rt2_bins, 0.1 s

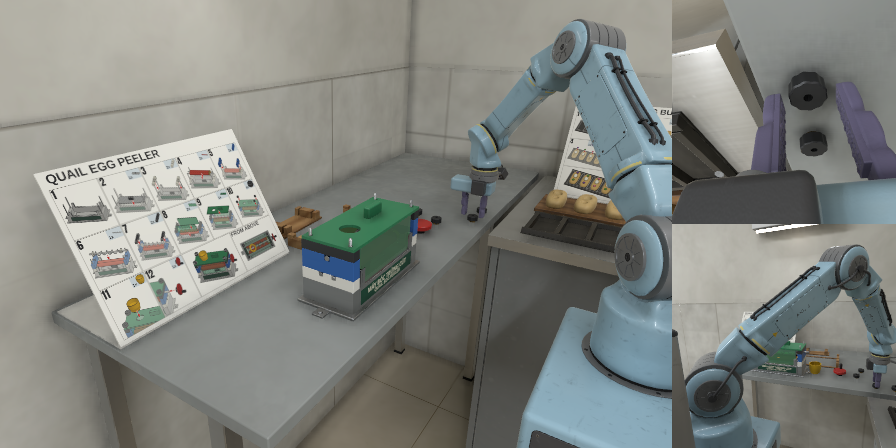R 452 -411 29, 0 -1 -100, 100 0 0, 34. Base. Camera 109 755 474, 52 -77 -38, -83 -56 0

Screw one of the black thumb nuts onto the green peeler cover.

0 128 128 126 128 128 128 133 128 128 128
